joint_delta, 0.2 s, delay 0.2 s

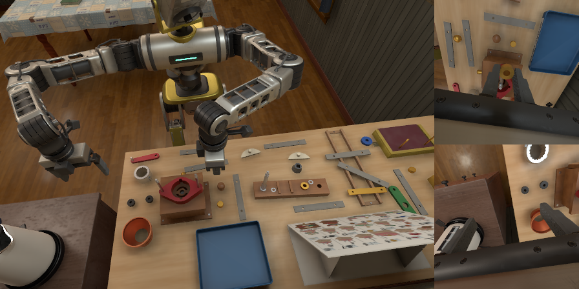R joints 113 62 -103 94 -79 97 -149, 451 -346 223, 0 0 -100, 0 100 0, 110. L joints 103 14 -89 70 -79 98 141, 505 44 243, 0 0 -100, 99 -11 0, 23. Torso joints 385. Base. Camera 838 21 827, -57 5 -82, 15 99 -4

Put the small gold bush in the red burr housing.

R500500500500500500500500 L497325499347499492511477 B500500500
